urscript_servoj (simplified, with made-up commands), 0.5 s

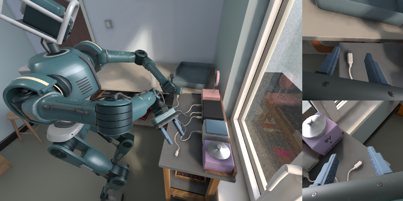R joints 95 20 -117 101 55 -98 -43, 513 -178 122, 46 -58 -67, -78 -63 0, 60. L joints 76 27 -104 79 -141 97 126, 569 283 57, 33 69 -64, 91 -43 0, 51. Torso joints 342. Base. Camera 472 -572 620, -9 80 -59, 99 4 -10
right: servoj([1.6537, 0.3522, -2.0453, 1.7563, 0.9631, -1.7113, -0.7584])
right: rq_move(117)
left: servoj([1.3295, 0.4763, -1.8135, 1.3792, -2.4638, 1.6843, 2.1998])
left: rq_move(137)
set_torso([0.342])
set_base([0.000, 0.000, 0.0000])

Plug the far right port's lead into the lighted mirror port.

left: servoj([1.2633, 0.4440, -1.8319, 1.2730, -2.5001, 1.6004, 2.2088])
left: rq_move(205)
